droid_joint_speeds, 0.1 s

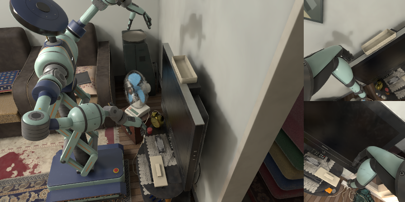R joints 25 98 -41 128 -123 40 -130, 443 -392 508, 4 4 -100, 100 3 4, 44, tips 15 17 124, 21 76 125, 4 76 125, -12 77 122. L joints 130 18 -84 83 -88 97 -115, 522 31 902, 0 0 -100, -100 0 0, 96, tips 15 12 123, 21 -106 124, 4 -106 125, -13 -107 122. Torso joints 459. Camera 415 -1203 1416, 11 75 -65, 99 -15 -1

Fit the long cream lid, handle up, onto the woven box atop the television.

[-0.27, -0.69, -0.07, -0.43, -0.72, -0.04, 0.10, 0.54, 0.000, 0.000, 0.000, 0.000, 0.000, 0.000, 0.000, 0.000, 0.000, 0.000, 0.000, 0.000, 0.00, 0.00, 0.00, 0.00, 0.00, 0.00, 0.00, 0.00, 0.000, 0.000, 0.000, 0.000, 0.000, 0.000, 0.000, 0.000, 0.000, 0.000, 0.000, 0.000, 0.000]
